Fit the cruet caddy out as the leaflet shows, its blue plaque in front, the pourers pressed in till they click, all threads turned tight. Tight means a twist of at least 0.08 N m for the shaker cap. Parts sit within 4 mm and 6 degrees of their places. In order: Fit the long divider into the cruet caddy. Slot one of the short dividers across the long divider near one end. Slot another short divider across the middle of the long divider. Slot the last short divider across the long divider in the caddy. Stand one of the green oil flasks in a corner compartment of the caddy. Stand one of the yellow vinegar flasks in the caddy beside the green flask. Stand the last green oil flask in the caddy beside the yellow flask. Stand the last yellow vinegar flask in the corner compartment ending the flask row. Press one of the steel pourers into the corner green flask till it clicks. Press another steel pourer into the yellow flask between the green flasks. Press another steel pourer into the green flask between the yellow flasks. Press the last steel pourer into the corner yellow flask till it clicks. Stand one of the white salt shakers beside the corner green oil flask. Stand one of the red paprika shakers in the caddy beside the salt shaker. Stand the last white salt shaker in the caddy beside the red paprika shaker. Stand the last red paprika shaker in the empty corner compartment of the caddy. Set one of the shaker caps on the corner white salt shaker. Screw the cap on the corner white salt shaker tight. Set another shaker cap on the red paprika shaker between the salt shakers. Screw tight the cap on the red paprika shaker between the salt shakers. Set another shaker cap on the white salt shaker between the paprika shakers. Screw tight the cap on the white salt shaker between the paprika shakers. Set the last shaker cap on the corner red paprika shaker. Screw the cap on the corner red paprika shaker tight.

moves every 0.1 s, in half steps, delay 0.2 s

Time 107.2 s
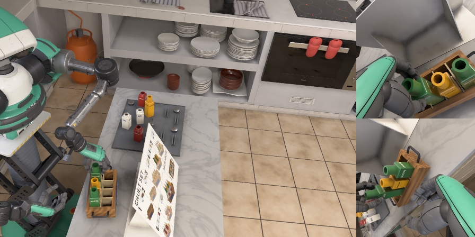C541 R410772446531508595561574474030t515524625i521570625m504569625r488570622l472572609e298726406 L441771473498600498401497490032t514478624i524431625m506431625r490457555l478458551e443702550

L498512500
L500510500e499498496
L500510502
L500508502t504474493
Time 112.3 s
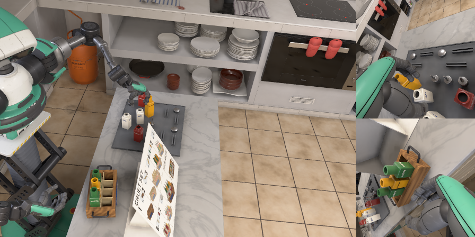C541 R410772446531508595561574474030t515524625i521570625m504569625r488570622l472572609e298726406 L477758574500600499415499447052t515487624i524420626m506420625r490459566l478461560e410703632

L539504612502484499500
L534524599502486499500
L526546572500490500500
L515548541500494500500
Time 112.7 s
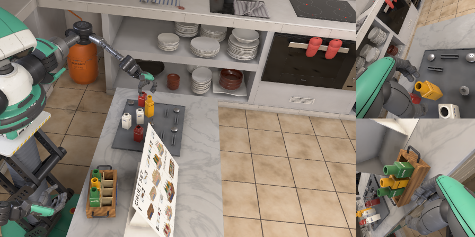C541 R410772446531508595561574474030t515524625i521570625m504569625r488570622l472572609e298726406 L485758597500600500421500439052t515487624i524420626m506420625r490459566l478461560e400705637

L506528516500496498500
hold
hold
hold
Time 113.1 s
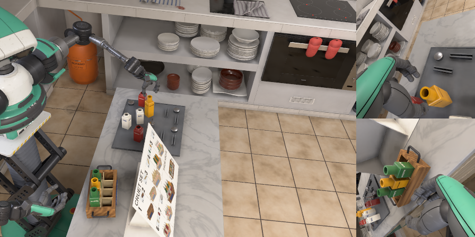C541 R410772446531508595561574474030t515524625i521570625m504569625r488570622l472572609e298726406 L488766605500600500423500436052t515487624i524420626m506420625r490459566l478461560e399706638

L497516497
L495536497
L497556497
L499562498500498500500
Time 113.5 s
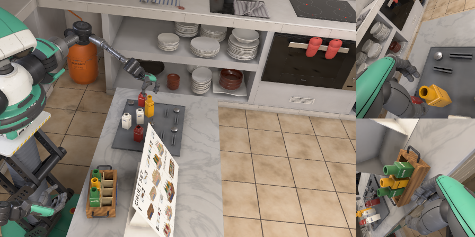C541 R410772446531508595561574474030t515524625i521570625m504569625r488570622l472572609e298726406 L487768604500600500423500436052t515487624i524420626m506420625r490459566l478461560e399706638

L500558500
L498544500
L500524500
hold
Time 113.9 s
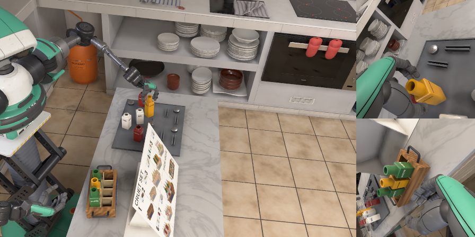C541 R410772446531508595561574474030t515524625i521570625m504569625r488570622l472572609e298726406 L487779604500600500424500435052t515487624i524420626m506420625r490459566l478461560e401706637

hold
Lt500497500i500503500m500503500
Lt500495500i500505500m500505500
Lt500495500i500505500m500505500
Lt500496500i500505500m500505500
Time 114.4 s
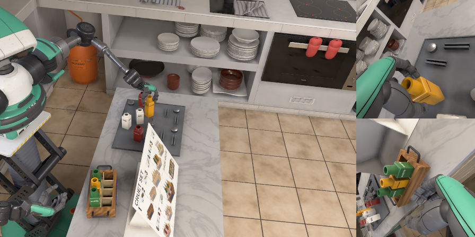C541 R410772446531508595561574474030t515524625i521570625m504569625r488570622l472572609e298726406 L487781604500600500424500435049t515486624i524421626m506421625r490459566l478461560e402706636

Lt500496500i500506500m500505500
Lt500496500i500506500m500505500
Lt500496500i500506500m500505500
Lt500499500i500501500m500501500
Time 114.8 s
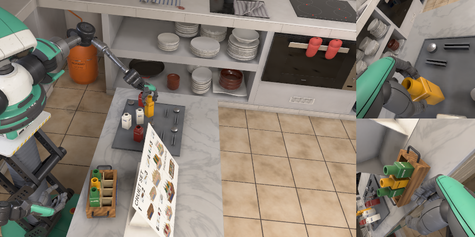C541 R410772446531508595561574474030t515524625i521570625m504569625r488570622l472572609e298726406 L487781604500600500424500435037t515480624i524428626m506428625r490459566l478461560e402706636

Lt501490498i499505499m500504499r500500499l501500499
Lt502480495i499509497m500508497r500500497l501500497
Lt502474492i498513496m500511495
Lt502475493r500500497l501500497
